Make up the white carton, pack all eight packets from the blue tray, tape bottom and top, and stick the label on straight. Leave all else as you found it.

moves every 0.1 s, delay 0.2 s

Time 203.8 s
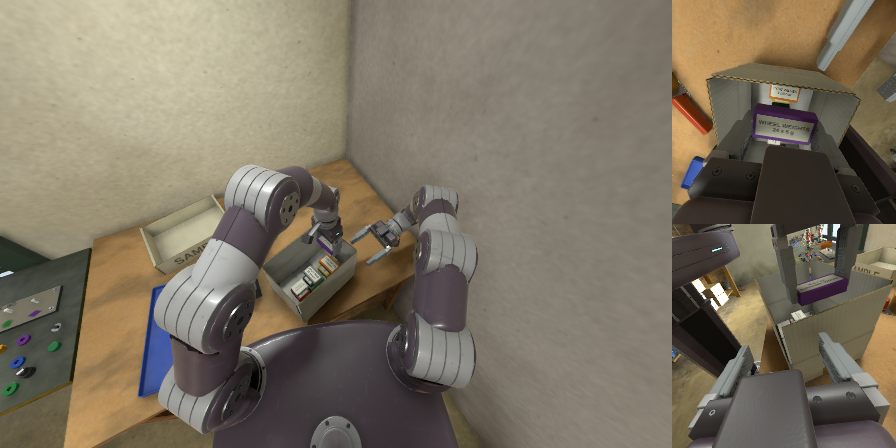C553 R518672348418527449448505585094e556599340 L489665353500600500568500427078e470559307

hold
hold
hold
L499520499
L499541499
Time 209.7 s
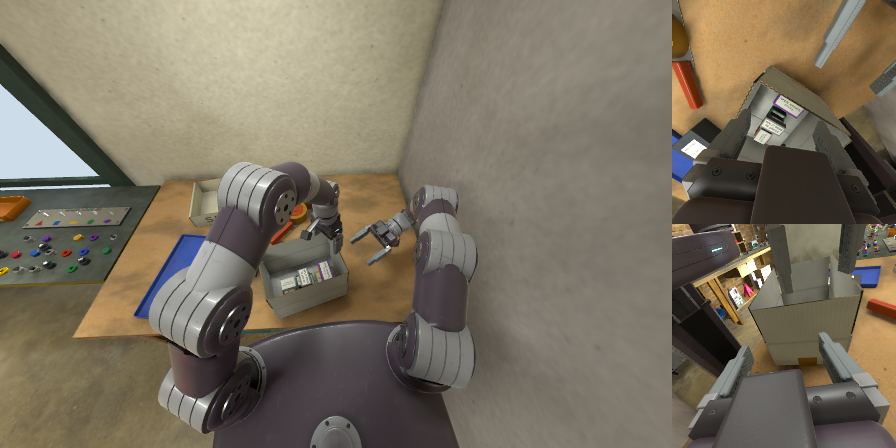C553 R518672348418527449448505585094e557599340 L489660353500600500569500427090e469557306

hold
hold
L499499499
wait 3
L492485501513500495500
L484470503524501490500
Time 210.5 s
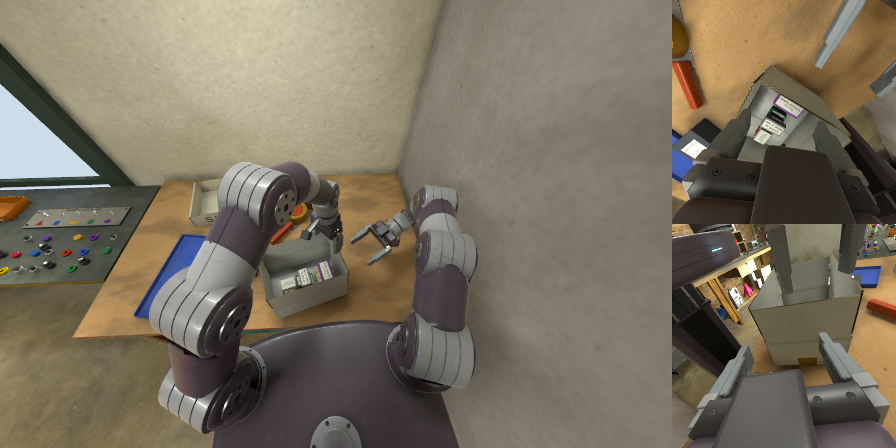C553 R518672348418527449448505585094e556599340 L489660354500600502568501427090e469557305

L483468501525501490500
L487475501520500493500
L492479503518500494500
L490483504516499497500
L490487502511499498500
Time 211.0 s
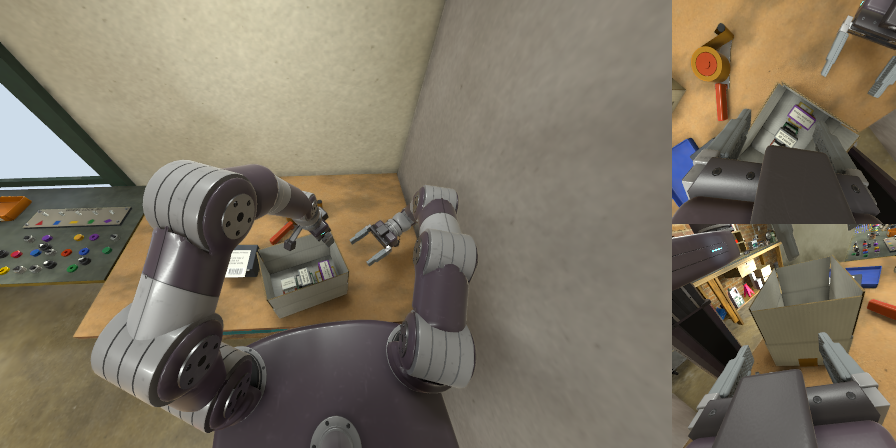C553 R518672349418527449448505585094e557599340 L483646356515591539569519430090e459543289

L495489500508501497500
L495490499508501497500
L494490499508500497500
L494489500508500497500
L494489500508500497500
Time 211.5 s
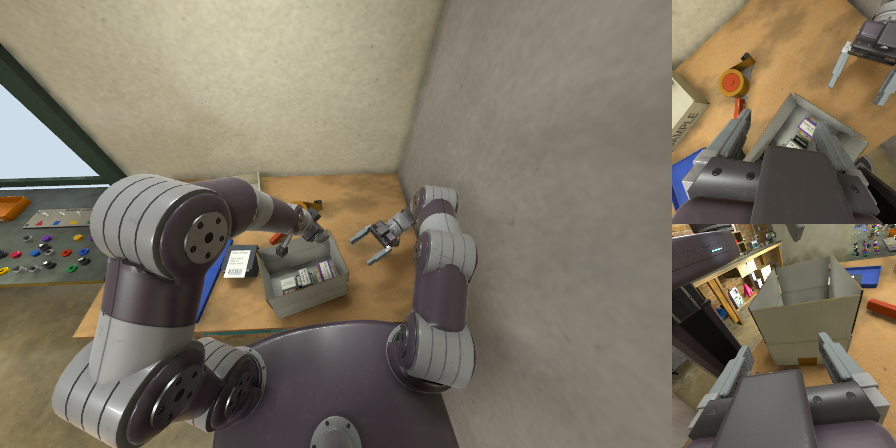C553 R518672349418527449448505585094e557599340 L479641356518582555570528435090e455542280

L492488500508501497500
L486477501513503494500
L482466501517505491500
L483465498511508490500
L486471496501511490500
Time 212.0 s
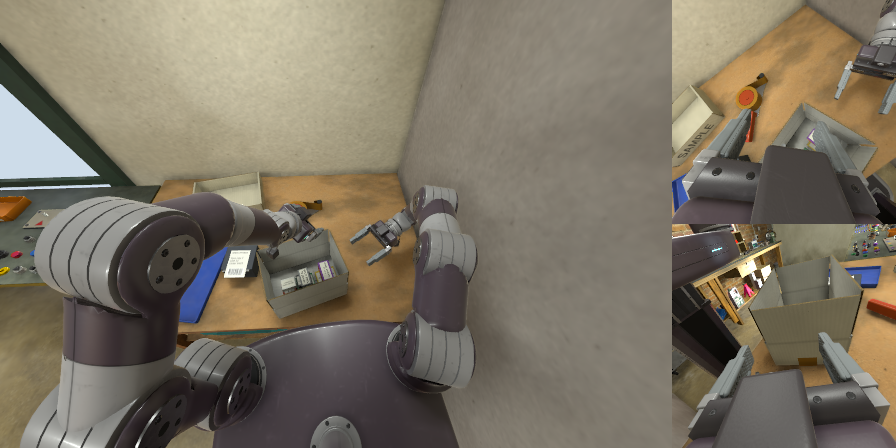C553 R518672349418527449448505585094e557599340 L473628356529564571571536439090e450539272

L486475496496513491500
L484475497497515490504
L479469495500519484500
L475468491500521481500
L472472489499522483500
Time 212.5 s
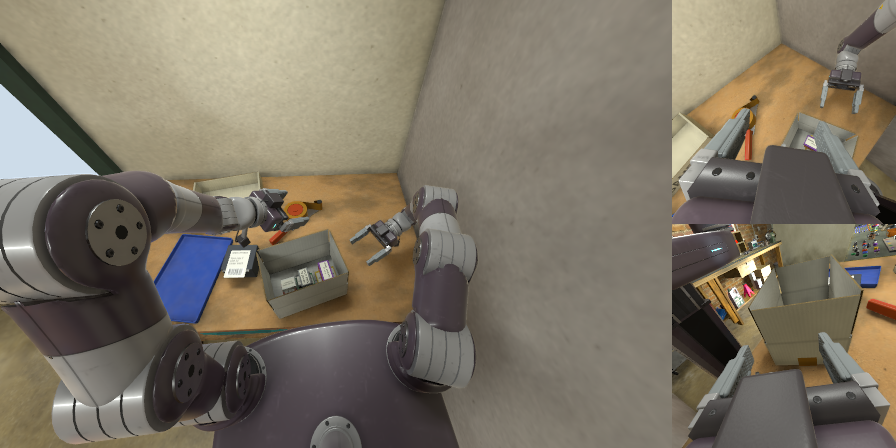C553 R518672349418527449448505585094e556599340 L464613353562555556556518419094e442532273

L472479488496524486500
L472490487492527491500
L471501485491526493500
L472512486493521491500
L474525488497513490500
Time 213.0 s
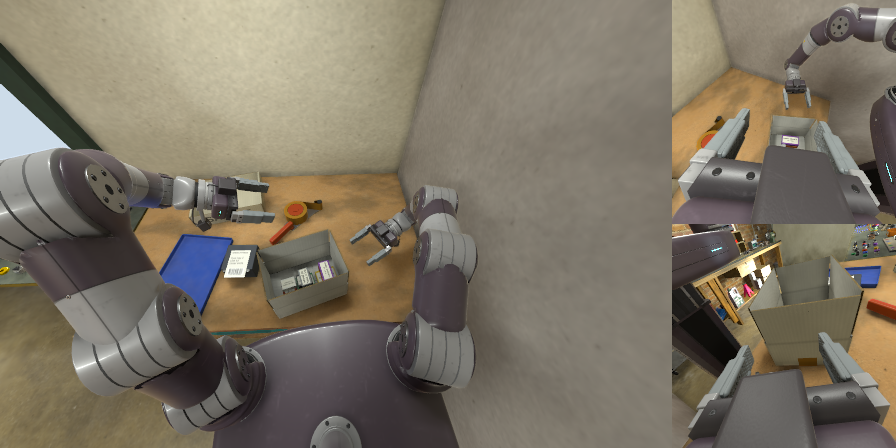C553 R518672349418527449448505586094e557599340 L451607347587546519521500402094e427539288

L475540490501502494500
L476550492503494498500
L479555493504492500500
L483558495504493501500
L485559496503493502500
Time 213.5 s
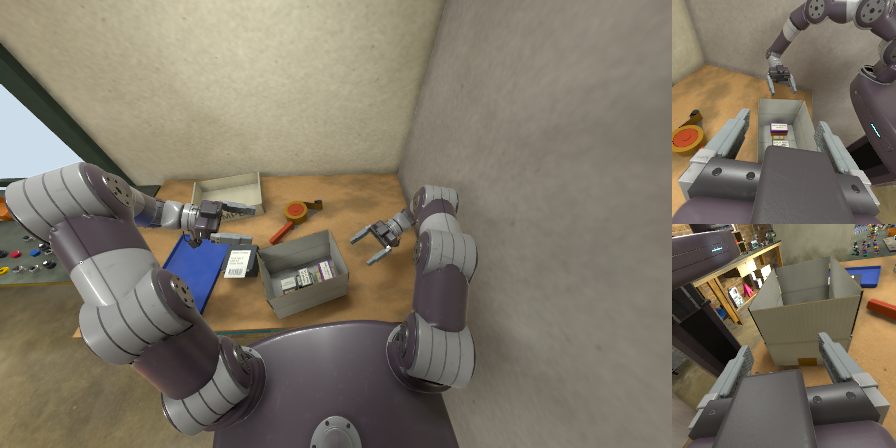C553 R518672348418527449448505586094e557599340 L438628341592536515517498401094e411554299

R497500495500502500500 L486559497502493502500
R489499484500507500500 L487559496502494502500
R482499474500512500500 L488559496502494502500
R479499470500514500500 L489559496503493502500
R482499474500511499500 L491550497502494502500
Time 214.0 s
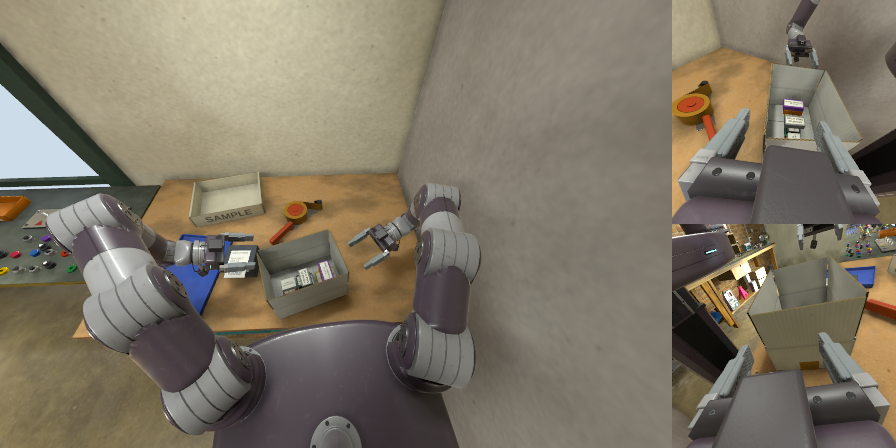C553 R512672341413527460460505591094e557594338 L430663339589536528529503404094e398576304

R491499486500506499500 L495527499
hold
hold
L501499500
hold
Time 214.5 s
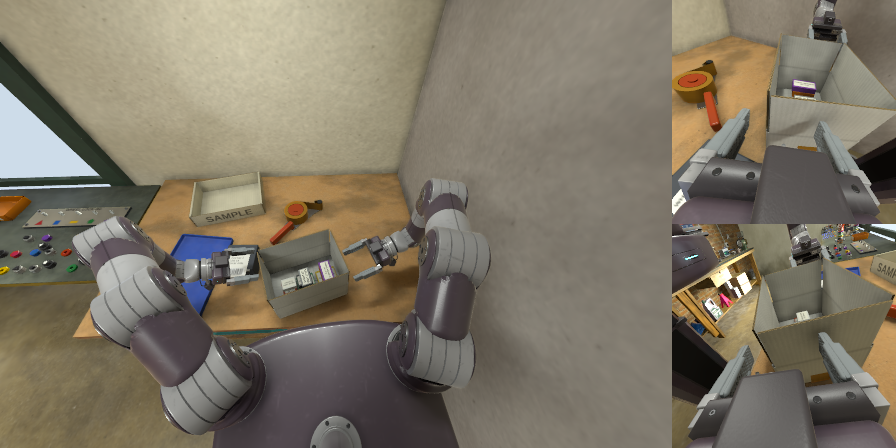C553 R509672336410528467467505594094e557590335 L428673339587537532532504405094e394588305

hold
L501499499
hold
hold
hold
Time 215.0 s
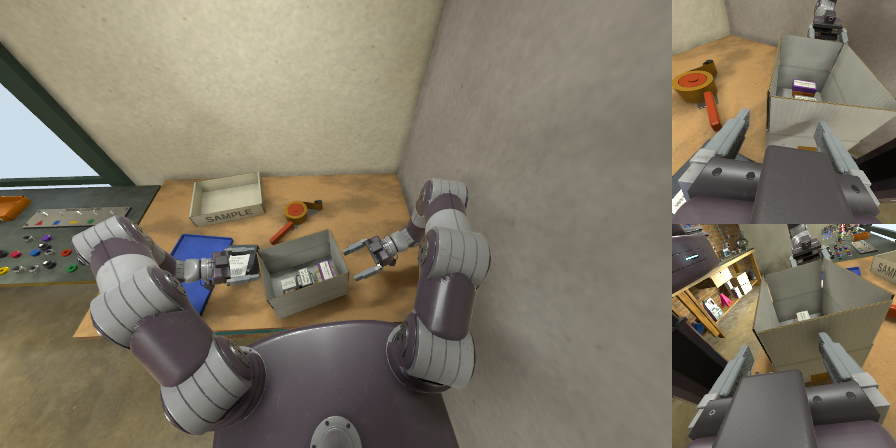C553 R509672336410528467467505594094e557590335 L428673339587537532532504406094e394587305

R492499496 L510499499
R484500493 L519500499501499500500
R480501493500500501500 L522500501
R480502493 L521502503
R480506492 L520505505
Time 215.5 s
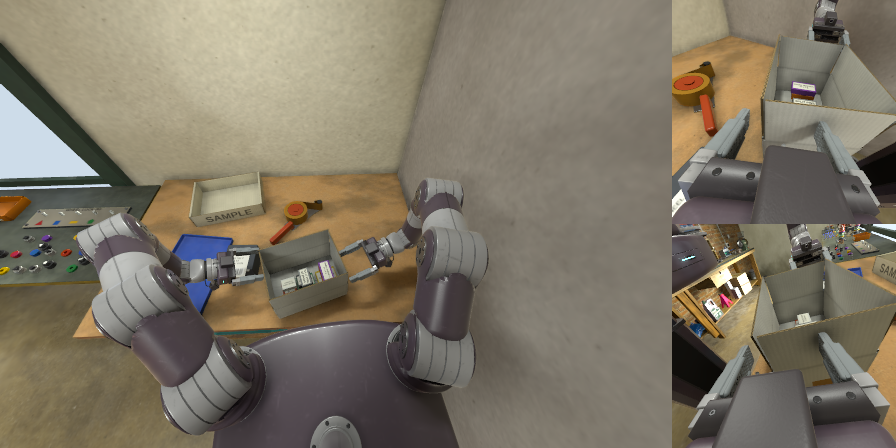C553 R503672335410528467467505594094e553590336 L434673340587537533533505406094e397587307

R481510492 L520509506501500501500
R483514492500499500500 L518512506502501501500
R486517494 L515514505504501501500
R490520495 L512515505507501502500
R493519496 L510514504508502502500
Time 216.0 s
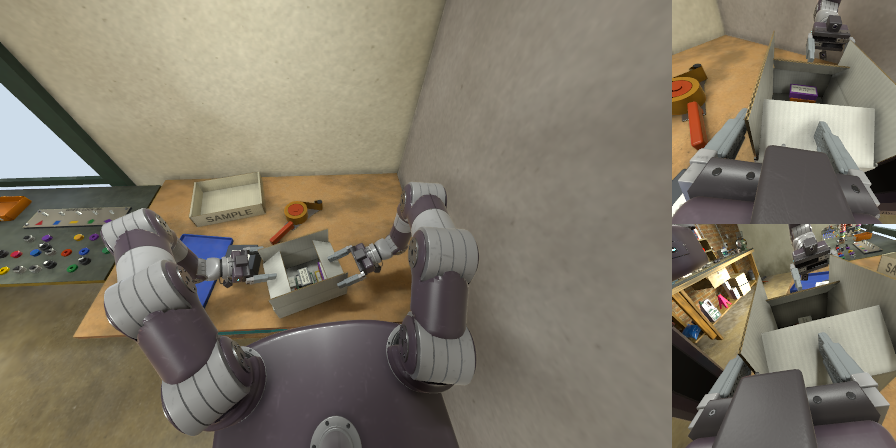C553 R493679332410527467467504594094e546595337 L443679343587538532530510405094e402590312

R496513497 L506509502
L502504500503500501500
hold
hold
R500503501 L500495501507502503500
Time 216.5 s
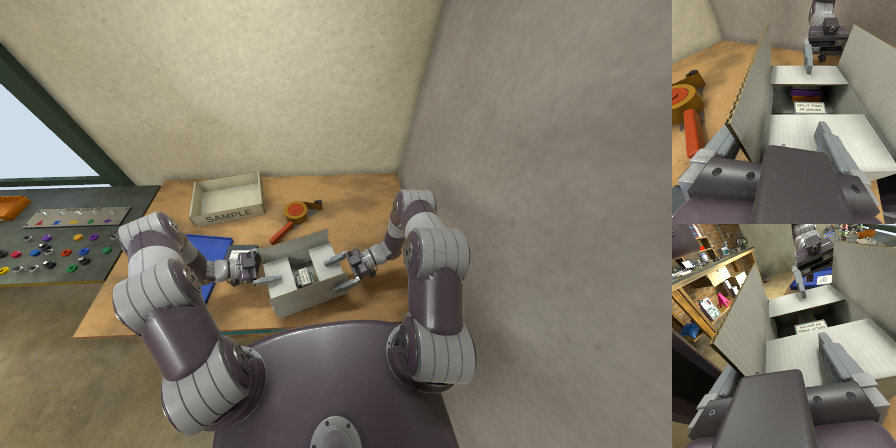C553 R492683331410527467467504594094e544600338 L445682344587537532528516405094e403594313

R499506503499499499500 L500491503514504506500
R499506503 L500490503517505507500
R500504502500499500500 L501492500516506507500
L502494498516506506500
L502495495515506506487
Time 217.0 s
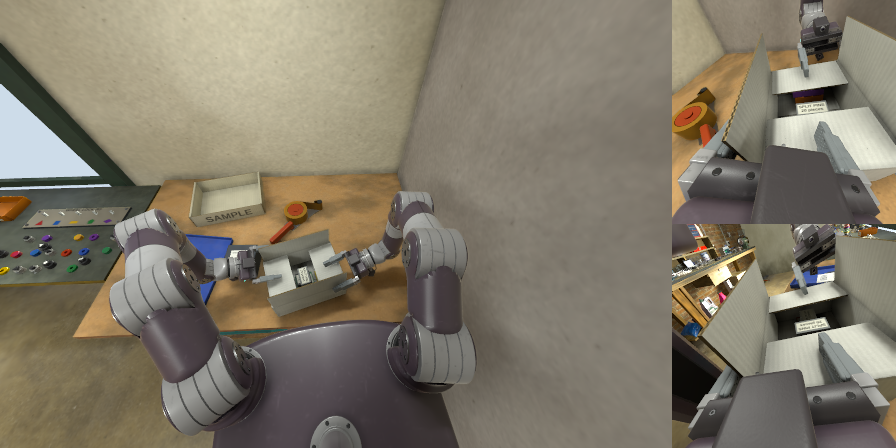C553 R491685332410527465465504594094e543602339 L446679344586537534519537409094e404591313

L503497492512505505500
L503499490511505505468
L502502491511505504500
L502506493509504504480
L502506496509504504500
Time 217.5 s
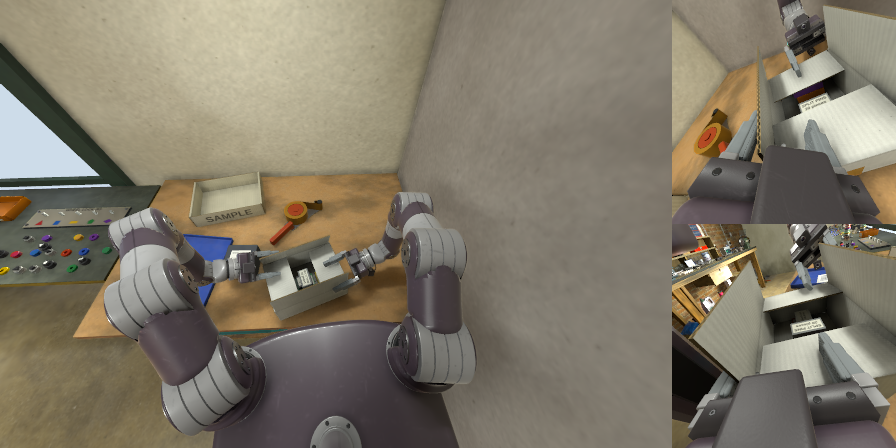C553 R491686332410527465465504593094e543602339 L447677342586536535508558419063e404589311

L500507498509502504476
L500504500508496500500
L499501502508490496490
L498498503507488494490
L497497503507489494490
